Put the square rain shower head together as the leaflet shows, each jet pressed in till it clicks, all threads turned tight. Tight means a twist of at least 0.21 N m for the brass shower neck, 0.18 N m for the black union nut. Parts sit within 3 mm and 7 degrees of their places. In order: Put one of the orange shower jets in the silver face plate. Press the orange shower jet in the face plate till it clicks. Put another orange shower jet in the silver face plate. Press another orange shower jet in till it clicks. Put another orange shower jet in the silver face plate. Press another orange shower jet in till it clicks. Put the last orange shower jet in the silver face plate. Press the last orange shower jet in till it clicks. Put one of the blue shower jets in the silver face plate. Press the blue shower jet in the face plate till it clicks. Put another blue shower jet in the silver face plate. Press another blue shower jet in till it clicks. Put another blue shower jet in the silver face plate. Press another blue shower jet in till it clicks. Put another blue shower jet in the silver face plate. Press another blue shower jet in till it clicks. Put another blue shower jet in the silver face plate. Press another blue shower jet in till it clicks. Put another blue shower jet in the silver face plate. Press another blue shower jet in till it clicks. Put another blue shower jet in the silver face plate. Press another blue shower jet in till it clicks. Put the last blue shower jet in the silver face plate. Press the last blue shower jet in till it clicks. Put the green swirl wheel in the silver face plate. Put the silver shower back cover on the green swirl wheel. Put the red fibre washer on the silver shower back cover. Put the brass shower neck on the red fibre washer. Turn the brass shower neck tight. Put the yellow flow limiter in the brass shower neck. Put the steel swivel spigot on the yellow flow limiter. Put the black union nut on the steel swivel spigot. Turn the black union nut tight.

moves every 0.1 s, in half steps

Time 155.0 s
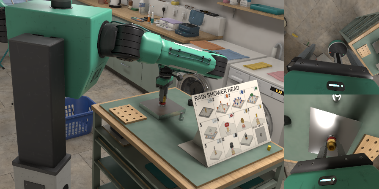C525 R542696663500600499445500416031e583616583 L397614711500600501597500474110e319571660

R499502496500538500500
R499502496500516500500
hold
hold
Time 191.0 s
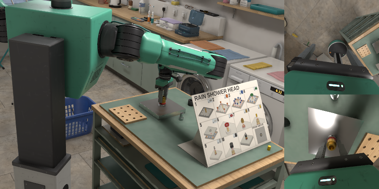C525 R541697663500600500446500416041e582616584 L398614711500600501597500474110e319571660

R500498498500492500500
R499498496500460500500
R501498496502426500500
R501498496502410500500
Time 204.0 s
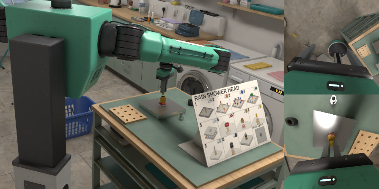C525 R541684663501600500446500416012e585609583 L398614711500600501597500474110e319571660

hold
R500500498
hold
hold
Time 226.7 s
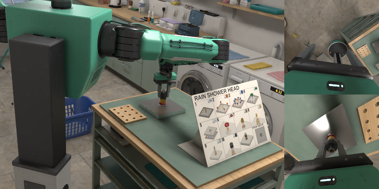C525 R542691663500600499404500471035e584601588 L398614711500600501597500474110e319571660

hold
R500498498500504500500
R500498498500536500493
R500498498500580500504
R500500498500604500500e497504505
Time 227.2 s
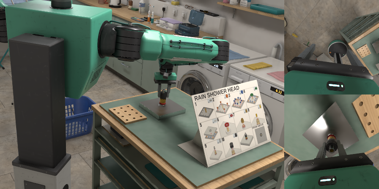C525 R542691663500600499400500499035e584602588 L398614711500600501597500474110e319571660

R500500498500610500500
R500500498500612500500
R502498498500612500500
R502498498500612500500
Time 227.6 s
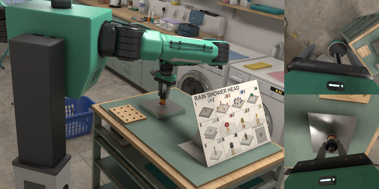C525 R542691663500600499430501572035e584603587 L398614711500600501597500474110e319571660

R501498496500612500500
R501498496500612500500e498508500
R501498496500612500500
R499498496500612498500
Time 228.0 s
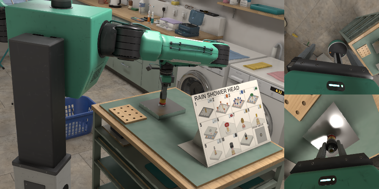C525 R542691663500600500504500600035e584605586 L397614711500600501597500474110e319571660

R499498496500612498500
R499498496500610500500e497506505
R499498496500612500500
R499498496500612500500
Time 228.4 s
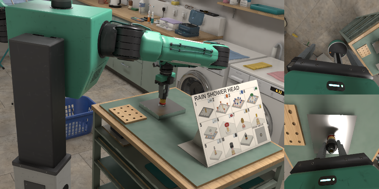C525 R542691663500600499575500566035e584606585 L398614711500600501597500474110e319571660

R499498496500610500500
R499498496500588500500
R499498496500558500500
R499498496500542500500
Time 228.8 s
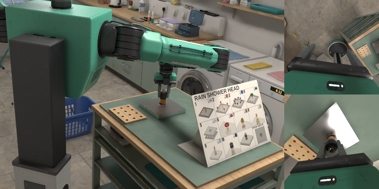C525 R542691663500600500600500508035e584609584 L398614711500600501597500474110e319571660

R499498496500536500500
R499498496500536500500e497498507
R499498496500538500500
R499498496500562500500
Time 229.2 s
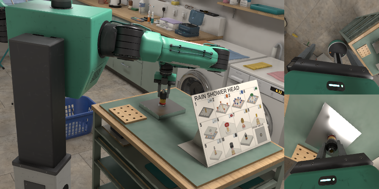C525 R542691663500600500598500481035e584609584 L398614711500600501597500474110e319571660

R497498497500590500500
R497498497500606500500
R497498497500608500500
R497498497500588500500
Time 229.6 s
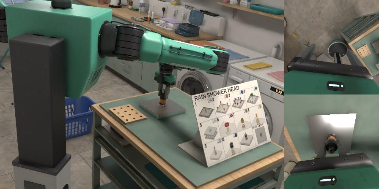C525 R541691663500600500561500421035e584611583 L398614711500600501597500474110e319571660

R497498497500558500500e496500509
R497498497500542500500
R497498497500536500500
R497498497500536500500
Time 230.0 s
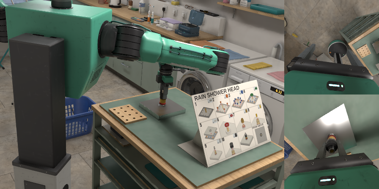C525 R541691663500600500529500404035e584611584 L398614711500600501597500474110e319571660

R497498497500538500500
R497498497500562500500
R498498498500590500500
R498498498500606500500
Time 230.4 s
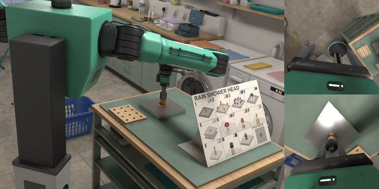C525 R541691663500600500484500401035e584613583 L398614711500600501597500474110e319571660

R500498498500608500500
R500498498500576500500
R498498498500532500500
hold
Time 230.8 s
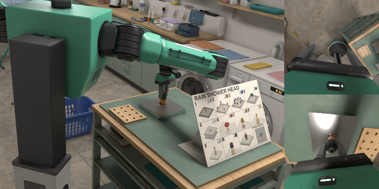C525 R541692663500600499436500424035e583615582 L398614711500600501597500474110e319571660

R498498498500500500500
R498498498500500500510
R498498498500500500509
R500498498500498500500
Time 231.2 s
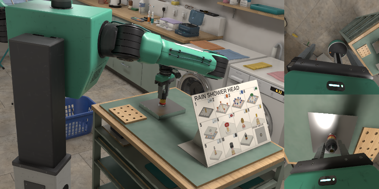C525 R541692663500600499435500424044e583615583 L398614711500600501597500474110e319571660

R499498496500464500500e500490508
R499498496500420500500
R500498498500394500500
R501500496500390500500
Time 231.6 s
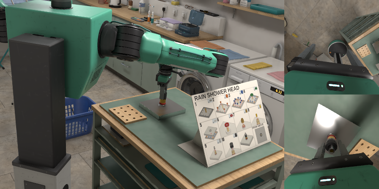C525 R541692663500600499478499402044e583613583 L398614711500600501597500474110e319571660

R499498496500388500500
R499498496500388500500e500486508
R500498498500388500500
R502498498500388500500
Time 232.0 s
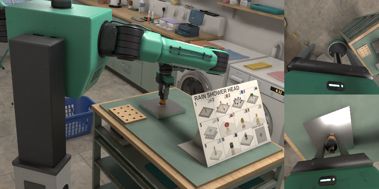C525 R541692663500600499556499417044e584611584 L398614711500600501597500474110e319571660

R499498496500388500500
R500498498500388500500
R502498498500388500500
R502498498500390502500e500486508
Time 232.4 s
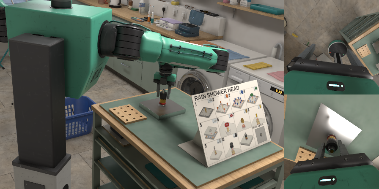C525 R542692663501600499599499484044e584609584 L398614711500600501597500474110e319571660

R502496498500390502500
R500498498500388500500
R500498498500388500500
R500498498500388500500
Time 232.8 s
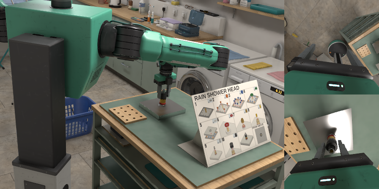C525 R542692663500600499579500561044e584607585 L398614711500600501597500474110e319571660

R502498500500390500500
R500498500500390500500e498488511
R500498500500388502500
R498498498500388502500
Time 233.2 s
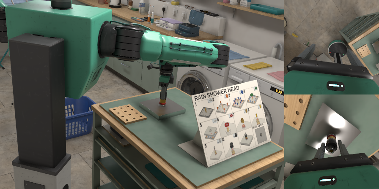C525 R542692663500600499510501599044e584605586 L398614711500600501597500474110e319571660

R500498498500388500500
R500498498500388500500
R498498498500388500500e496490511
R498498498500388500500
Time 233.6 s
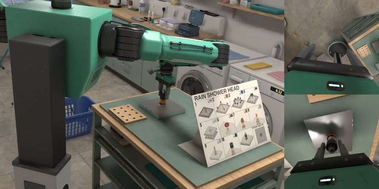C525 R542692663500600499435501576044e584603587 L398614711500600501597500474110e319571660

R498498500500388500500
R498498498500388500500
R497498497500390500500
R497498497500392500500e496490511
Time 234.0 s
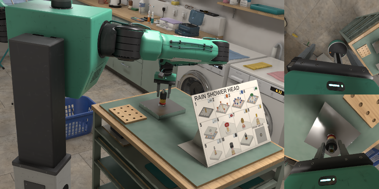C525 R542692663500600499400500504044e584602587 L398614711500600501597500474110e319571660

R500498498500426500500
R500498498500468500500
hold
R500498498500500500485
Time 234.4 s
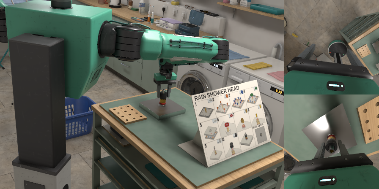C525 R542692663500600499404500471044e584601588 L398614711500600501597500474110e319571660

hold
hold
hold
R500498498500502500493
R500498498500536500504
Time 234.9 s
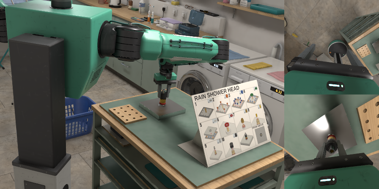C525 R542692663500600499403500474035e584601588 L398614711500600501597500474110e319571660

R500498498500580500500
R500498498500606500500
R500498498500612500500
R500498498500612500500e498504502
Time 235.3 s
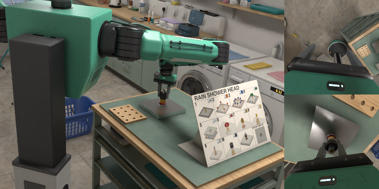C525 R542692663500600499408500538035e584603587 L398614711500600501597500474110e319571660

R502498498500612498500
R502498498500612498500
R502498498500612500500
R501498496500610498500
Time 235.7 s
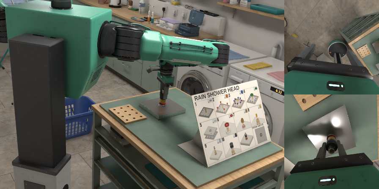C525 R542692663500600499474500596035e584604586 L397614711500600501597500474110e319571660

R501498496500610498500
R501498496500612500500e497508503
R499498496500612500500
R499498496500612500500
